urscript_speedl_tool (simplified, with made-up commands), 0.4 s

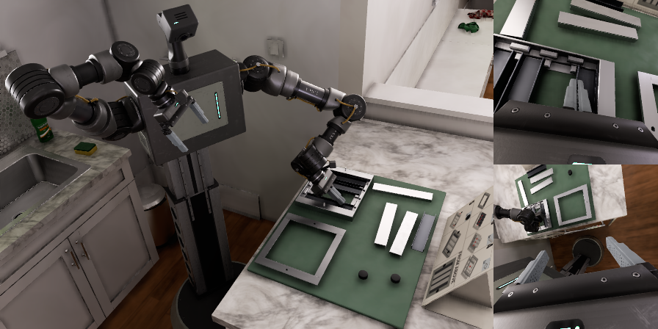R -221 672 1087, 44 90 0, -45 22 -87, 110. L 252 1150 1283, 65 67 -37, -50 0 -87, 1. Base. Camera 1184, -6 59 80, 100 10 0

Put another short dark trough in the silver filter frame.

right: speedl(in_tool([0.000, 0.000, 0.000, 0.00, 0.00, 0.00]), a=5)
right: rq_move(0)
left: speedl(in_tool([0.000, 0.000, 0.000, 0.00, 0.00, 0.00]), a=5)
left: rq_move(219)
set_base([0.000, 0.000, 0.000])
